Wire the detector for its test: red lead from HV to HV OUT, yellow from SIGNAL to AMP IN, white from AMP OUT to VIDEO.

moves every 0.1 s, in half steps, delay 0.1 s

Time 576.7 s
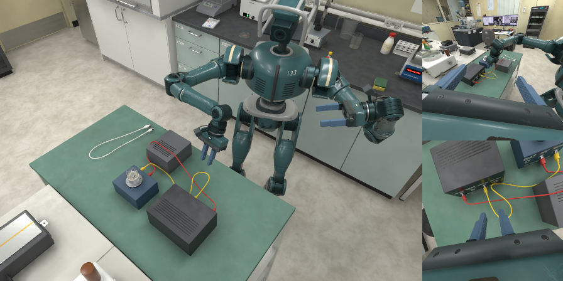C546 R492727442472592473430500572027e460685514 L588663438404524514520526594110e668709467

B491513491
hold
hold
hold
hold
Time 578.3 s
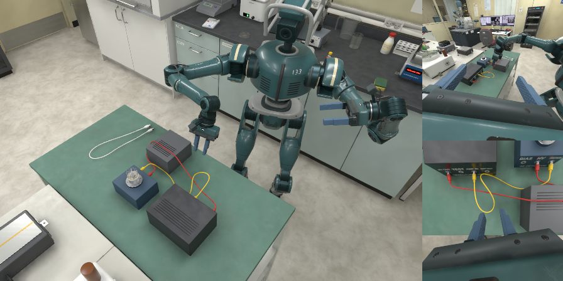C546 R483730458481595474409493541032e456687536 L591663439404524516522526594110e672709467

R423512576516428518500
R423512576516428522500
R421512575515428524500
R421512575517430526500
R421512575519432526500
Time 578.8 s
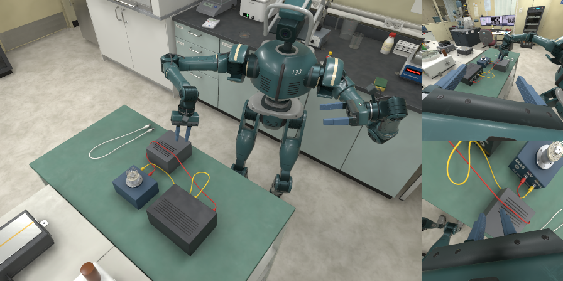C546 R463733479482595475407475474032e450689563 L591663439404524516522526594110e672709467

R423512576521432527500
R423510574524430523500
R423512574526432519500
R423512576528432515500
R425512576531430512500
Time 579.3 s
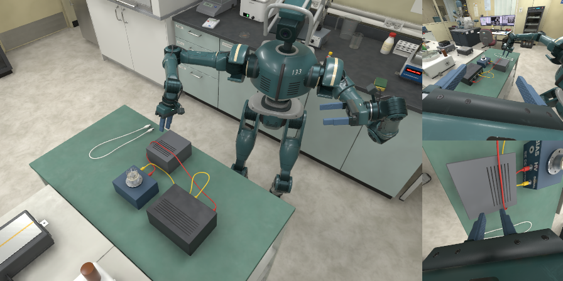C546 R442736500476595481448470420032e452690585 L591663439404524516522526594110e672709467

R429514574530430505500
R431520573530430499500e508504531
R438532569529430491500e504504517
R444546564526430485500e500502502
R455558555523434478500e493500487
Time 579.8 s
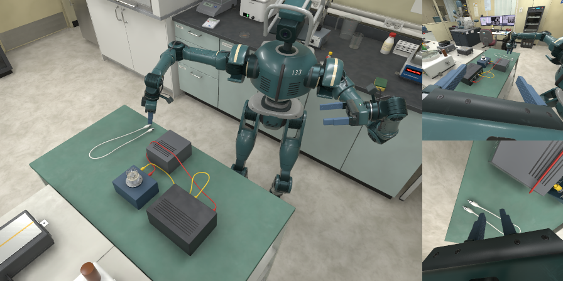C546 R423741520484598493510495401032e455690595 L591663439404524516522526594110e672709467

R466564546521436474500e491502473
R482560530517446476500
R494552519512458479500
R501534510508472485500
R504518504503484490500
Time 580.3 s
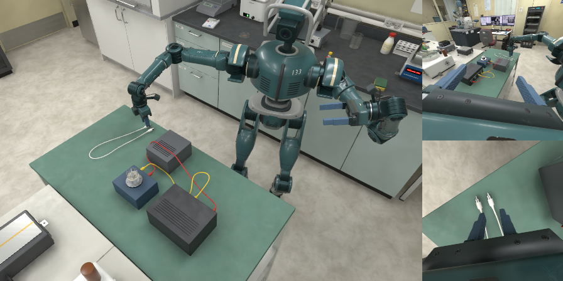C546 R416757531507600507558502419032e453690589 L591663439404524516522526594110e672709467

hold
R500502500
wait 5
R500500498
hold
hold
hold
